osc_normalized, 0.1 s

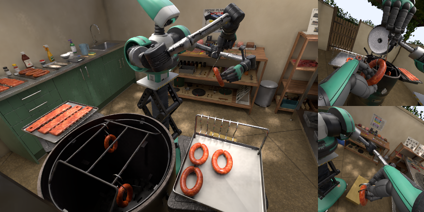R 401 -19 1310, -19 -2 -98, -19 98 1, 0, tips 13 43 125, 17 51 125, 6 46 63, -10 43 56, -22 42 51. L 416 18 1173, -75 -50 -43, -45 87 -22, 18, tips 15 -27 124, 24 -60 125, 6 -59 125, -10 -43 56, -22 -42 51. Base. Camera 695 -839 1566, -55 62 -56, 78 63 -6

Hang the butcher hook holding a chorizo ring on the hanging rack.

[0.000, 0.000, 0.000, 0.000, 0.000, 0.000, 1.00, 0.000, 0.000, 0.000, 0.000, 0.000, 0.000, 0.000, 0.000, 0.000, 0.000, 0.000, 0.000, 0.000, 0.000, 0.000, 0.000, 0.000, 0.000, 0.000, 0.000, 0.000, 0.94, -0.003, 0.026, 0.012, 0.001, -0.009, 0.006, 0.000, -0.012, 0.012, 0.000, 0.000, 0.000, 0.000, 0.000, 0.000, 0.000, 0.000, 0.000]
